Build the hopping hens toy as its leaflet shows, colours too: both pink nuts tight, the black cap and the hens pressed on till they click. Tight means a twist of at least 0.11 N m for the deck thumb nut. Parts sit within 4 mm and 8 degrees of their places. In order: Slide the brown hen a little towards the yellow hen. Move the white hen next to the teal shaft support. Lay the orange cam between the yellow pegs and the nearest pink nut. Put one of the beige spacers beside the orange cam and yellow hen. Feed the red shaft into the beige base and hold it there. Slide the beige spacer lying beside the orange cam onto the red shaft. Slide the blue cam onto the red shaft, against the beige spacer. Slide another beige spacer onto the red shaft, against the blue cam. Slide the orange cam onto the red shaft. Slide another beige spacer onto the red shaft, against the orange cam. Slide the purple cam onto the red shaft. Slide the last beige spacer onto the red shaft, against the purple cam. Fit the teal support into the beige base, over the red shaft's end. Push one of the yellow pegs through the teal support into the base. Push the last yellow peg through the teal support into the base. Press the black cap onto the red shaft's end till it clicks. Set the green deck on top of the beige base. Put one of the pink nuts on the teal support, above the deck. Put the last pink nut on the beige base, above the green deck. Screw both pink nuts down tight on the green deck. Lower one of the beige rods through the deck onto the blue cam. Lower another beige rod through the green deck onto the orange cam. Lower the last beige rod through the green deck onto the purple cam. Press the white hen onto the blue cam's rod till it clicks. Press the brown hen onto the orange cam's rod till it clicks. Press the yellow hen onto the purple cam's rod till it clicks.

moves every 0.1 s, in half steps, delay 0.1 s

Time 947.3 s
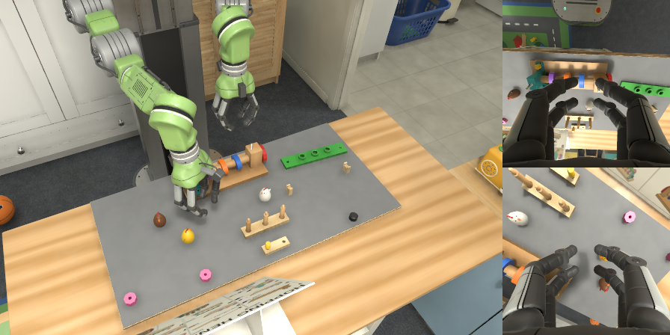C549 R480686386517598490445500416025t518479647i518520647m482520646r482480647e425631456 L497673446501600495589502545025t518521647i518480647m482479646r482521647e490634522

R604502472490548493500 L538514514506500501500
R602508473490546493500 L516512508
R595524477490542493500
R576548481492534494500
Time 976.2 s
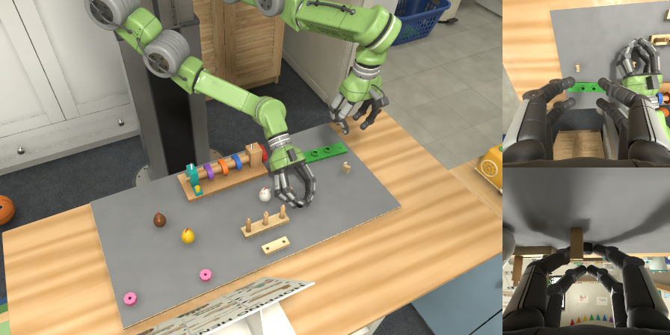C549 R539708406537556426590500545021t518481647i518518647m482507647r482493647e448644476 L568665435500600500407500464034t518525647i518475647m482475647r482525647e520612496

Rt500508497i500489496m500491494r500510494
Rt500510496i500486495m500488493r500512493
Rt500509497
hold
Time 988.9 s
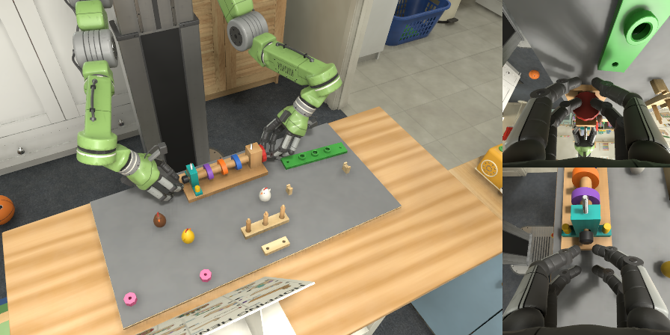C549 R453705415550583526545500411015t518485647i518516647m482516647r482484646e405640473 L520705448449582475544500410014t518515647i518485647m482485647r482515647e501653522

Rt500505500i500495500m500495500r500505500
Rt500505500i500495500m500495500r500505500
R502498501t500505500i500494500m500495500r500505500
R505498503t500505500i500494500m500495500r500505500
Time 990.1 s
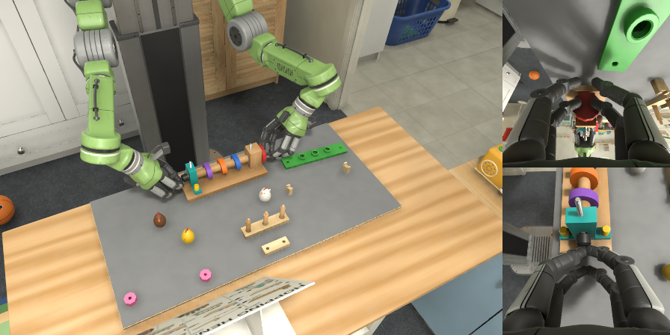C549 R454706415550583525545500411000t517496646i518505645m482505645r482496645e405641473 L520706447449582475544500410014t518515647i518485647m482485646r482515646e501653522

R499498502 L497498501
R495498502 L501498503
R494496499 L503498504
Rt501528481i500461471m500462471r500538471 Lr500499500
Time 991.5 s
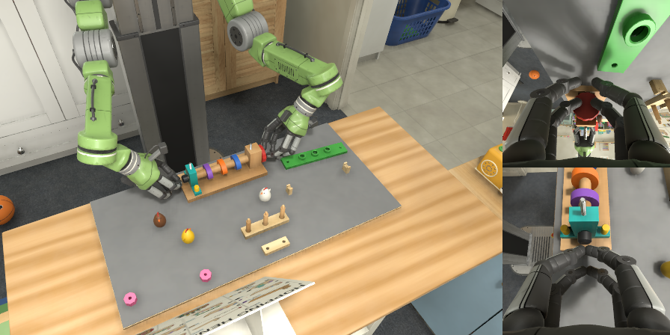C549 R453705415550583526545500411002t519490644i518507644m482508644r482492644e405640473 L520705448449582475544500410014t518515647i518485647m482485647r482515647e501653522

Ri500514502
Rt500497501i500505501m500505501
Rt500500501
Rt500501500r500500501
Ri500499500m500499500
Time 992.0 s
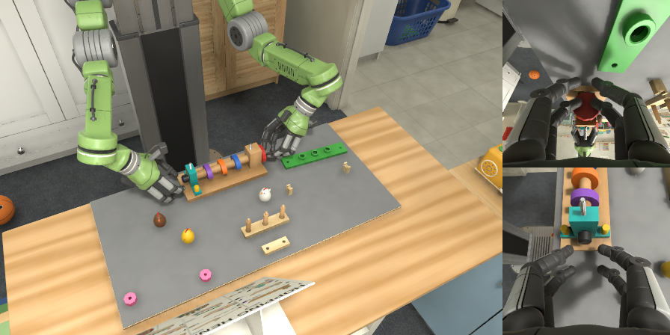C549 R453705415550583526545500411035t518475647i518525647m482525647r482475647e405640473 L520705448449582475544500410014t518515647i518485647m482485647r482515647e501653522

Rr500501500
R503500504t500501500
R508500506i500499500m500499500
R513498511
R515498510
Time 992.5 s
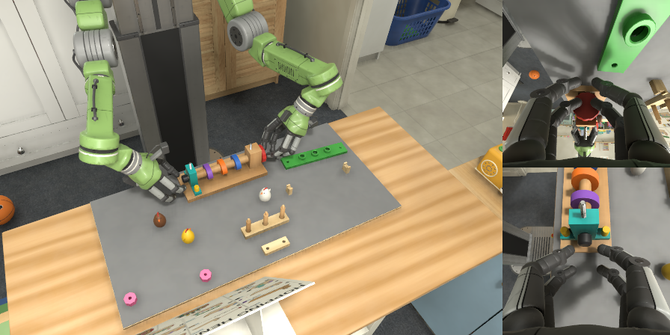C549 R454705415550583526545500411033t518476647i518524647m482524647r482476646e405640473 L520705448449582475544500410014t518515647i518485647m482485647r482515647e501653522

R512498508
R508498506
hold
R501500503
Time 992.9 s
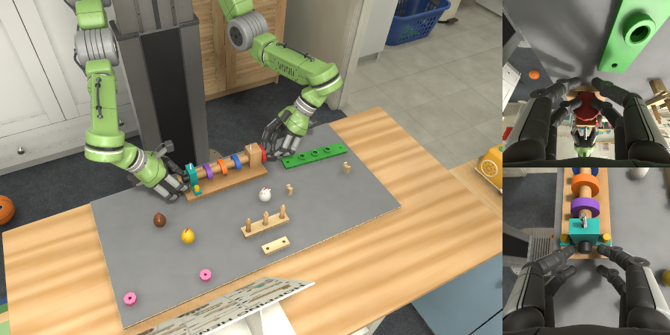C549 R457705416550583526545500411032t518476647i518524647m482524647r482476646e405640474 L520705448449582475544500410014t518515647i518485647m482485647r482515647e501653522

hold
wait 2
Rt500505500i500495500m500495500r500505500
Rr500510500
Rt500505500i500495500m500495500r500505500
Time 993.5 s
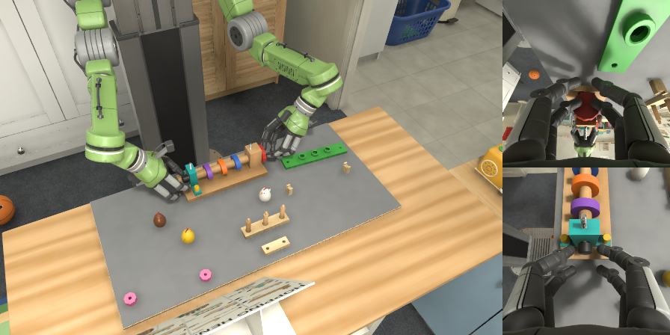C549 R457705417550583526545500411031t518477647i518523647m482523647r482476646e405641474 L520705448449582475544500410014t518515647i518485647m482485647r482515647e501653522

Rt500505500i500494500m500495500r500505500
Rt500505500i500495500m500495500r500503500
Rt500504499i500494498m500495498r500506498
Rt500515493i500478489m500480490r500522490
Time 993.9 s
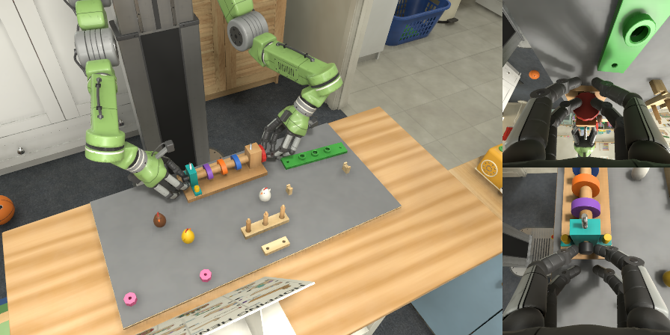C549 R457705417550583526545500411019t518483647i518518647m482517647r482484647e405641474 L520705448449582475544500410014t518515647i518485647m482485647r482515647e501653522

Rt500524487i500465480m500468482r500533481
Rm500474485r500527484
Rt500523489i500467482m500479489r500521488
Rt500521490i500468483m500480490r500520489
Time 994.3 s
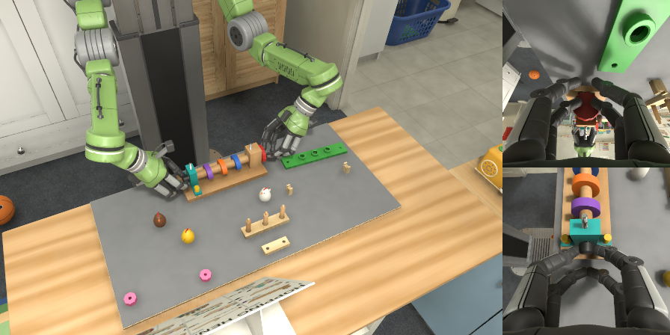C549 R457705417550583526545500411015t518485646i518516646m482506641r482496642e405641474 L520705448449582475544500410014t518515647i518485647m482485647r482515647e501653522

Ri500468484r500519489
Ri500469484m500481490r500519489
Rt500519492i500471486m500483491r500518491
R497498501t500518492i500472487m500484492r500516492
R496498500i500473487m500485492r500515492
R494498499t500517492i500475488m500486493r500514492
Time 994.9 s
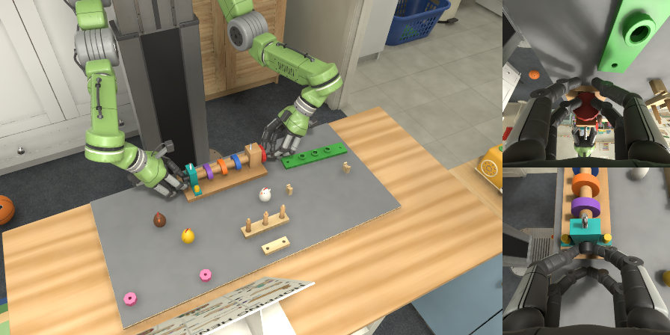C549 R457705416550583525545500411016t518485646i518516646m482506642r482495643e405641474 L520705448449582475544500410014t518515647i518485647m482485647r482515647e501653522

R492498498t500516493i500476489m500488494r500513493
Rt500515494i500477490m500489495r500512494
Ri500478490r500511494
Rt500514494i500478491m500490495r500511495
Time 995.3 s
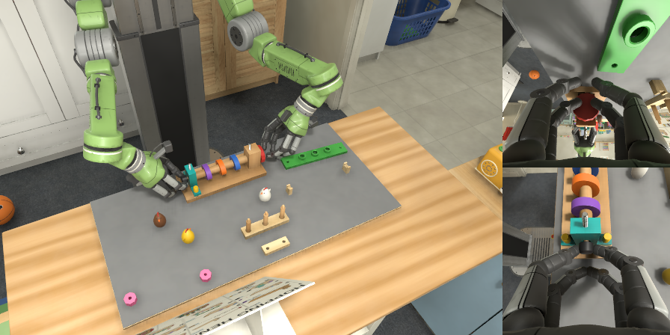C549 R456705416550583526545500411016t518484646i518516646m482506643r482495643e405640474 L521705448449582475544500410014t518515647i518485647m482485647r482515647e501653522

Ri500479491r500510495
Rt500513495i500480492m500491496r500509496
Rt500507498i500490497m500495498r500505498
Rt499500500i500499500m500499500r500501500
Rt500499500i500501500m500501500r500499500
Rt500499500i500501500m500501500r500499500
Rt500498499i500502499m500502499r500498499
Rt500498499i500502499m500503499r500498499
Rt500492500i500507500m500512502r500487502
Rt500494500i500506500m500513503r500485503
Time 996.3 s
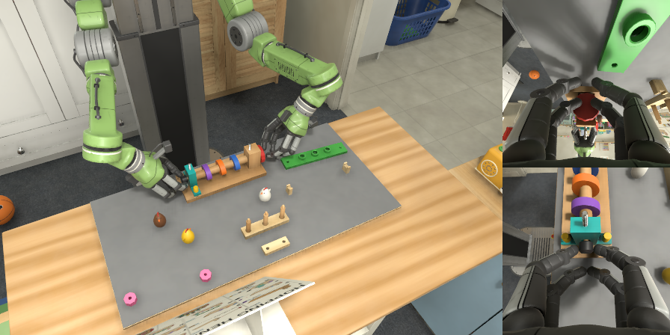C549 R455705416550583525545500411022t518481646i518519646m482509643r482493643e405640474 L520705448449582475544500410014t518515647i518485647m482485647r482515647e501653522

Rm500512503r500486503
Rt500499500m500507502
Rm500504501r500496501
hold
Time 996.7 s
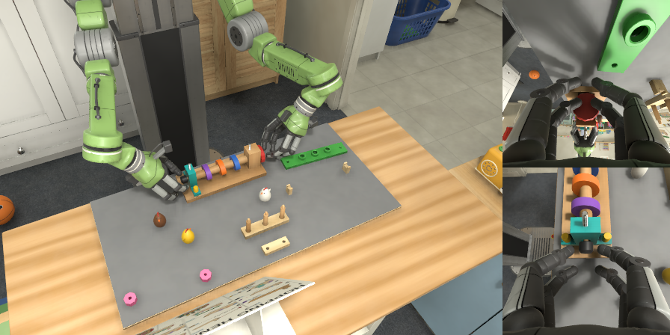C549 R456705416550583526545500411034t518475646i518525646m482522646r482478646e405640474 L520705448449582475544500410014t518515647i518485647m482485647r482515647e501653522

Rr500498500
Rm500501500r500499500
hold
R499492502 L504492502t500505500i500495500m500495500r500505500
R499478502 L513480506501502498500t500511500i500490500m500489500r500510500
R499458502 L533476509505502489500t500515500i500485500m500484500r500515500
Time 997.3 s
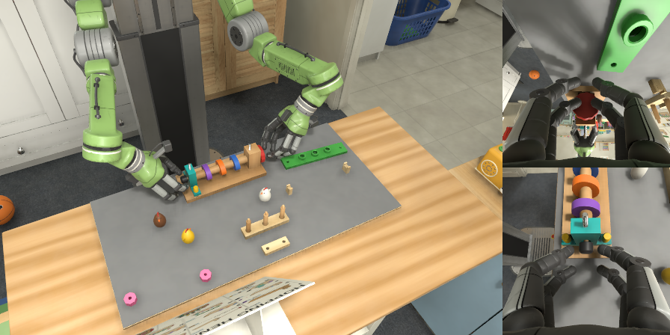C549 R456704416550583526545500411034t518475646i518525646m482525646r482475646e405640474 L521704448449582475544500410019t518518647i518483647m482483647r482517647e502653521

R499438502 L557482512512504475500t500514500i500485500m500485500r500515500
R499426502 L575490510518506462500
R500420500 L582496509523508453500
R500436500 L581500506522508450500
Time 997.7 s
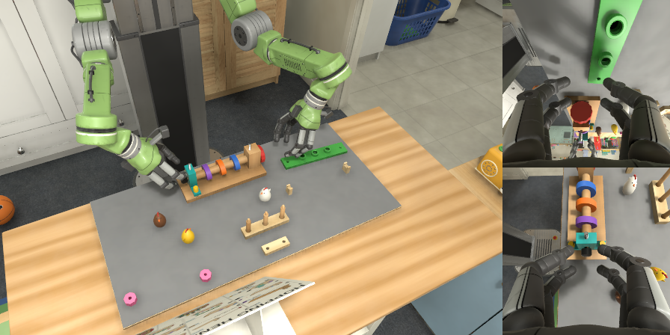C549 R455691416550583525545500411034t518475646i518525646m482525646r482475646e405636475 L534702450465592484541500409050t518533647i518467647m482468647r482533647e505651518

R499468502 L579504507521508452500m500499500
L566508505517506459500
L547514505512504470500
L525514503505504480500
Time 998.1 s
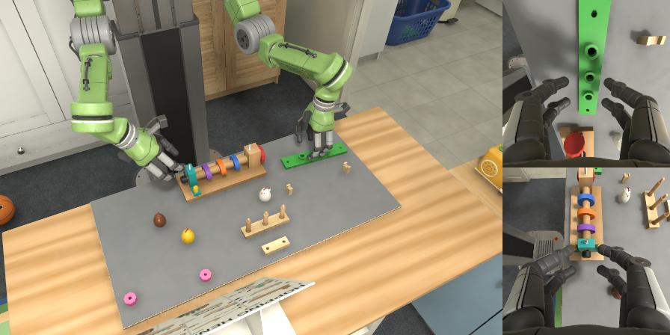C549 R456685416550583525545500411034t518475646i518525646m482525646r482475646e405632475 L550703451494600498537501407052t518534647i518466647m482466647r482534647e507650513

L510510503
L502502501500500496500
hold
hold
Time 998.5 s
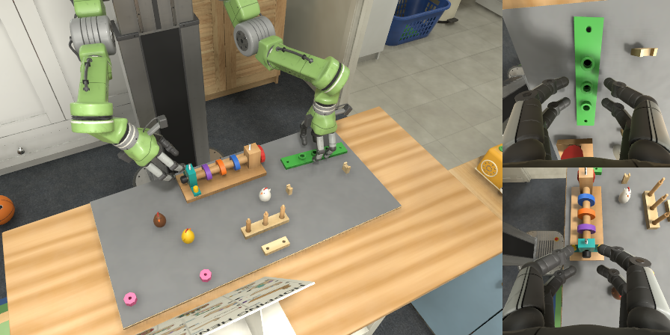C549 R456685416550583526545500411034t518475646i518525646m482525646r482475646e405632475 L553705452500600500536500407052t518534647i518466647m482466647r482534647e506652513

L499500502
hold
L499508502
L499522502
L499530502
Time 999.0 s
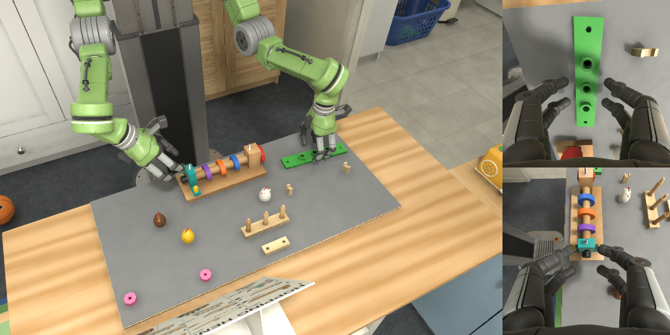C549 R456685416550583526545500411034t518475646i518525646m482525646r482475646e405632475 L553707452500600500536500407052t518534647i518466647m482466647r482534647e506652513

L499526502
L499516502
L499506502
L498504504r500501500
